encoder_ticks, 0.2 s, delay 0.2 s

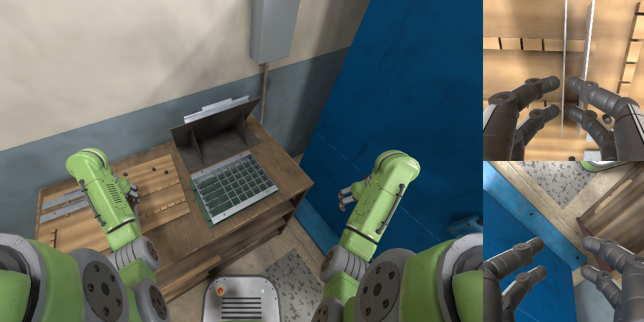R joints 35 -16 57 75 110 159 -2, 384 -410 107, 0 0 -100, 22 97 0, 40, tips 18 -28 146, 18 28 147, -18 28 147, -18 -28 147. L joints 36 -4 43 75 116 152 17, 410 447 81, 0 0 -100, -45 90 0, 7, tips 19 12 146, 18 -12 146, -18 -12 147, -18 12 147. Torso joints 790. Base. Head 0 53. Camera 97 9 769, 60 0 -80, 0 -100 1
2448,1863,2699,2905,3298,3862,2021,40,18,-28,146,18,28,147,-18,28,147,-18,-28,147,2455,2001,2536,2907,3365,3778,2240,7,19,12,146,18,-12,146,-18,-12,147,-18,12,147,790,0,0,2048,2048,2656

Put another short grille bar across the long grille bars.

2448,1863,2699,2905,3298,3862,2021,40,18,-28,146,18,28,147,-18,28,147,-18,-28,147,2455,2018,2478,2927,3407,3727,2282,7,19,12,146,18,-12,146,-18,-11,146,-18,12,146,790,0,0,2048,2048,2656
